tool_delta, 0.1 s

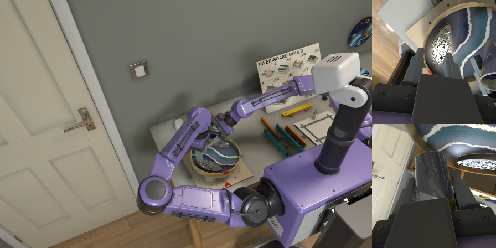R 11 853 798, -77 61 -19, 53 44 -73, 58. L -15 837 693, 0 100 0, 42 0 91, 35. Base. Camera 1842, -7 69 73, 100 10 0

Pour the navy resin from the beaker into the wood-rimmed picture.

R500499502501498489497 L516479500500500490500 B500500500
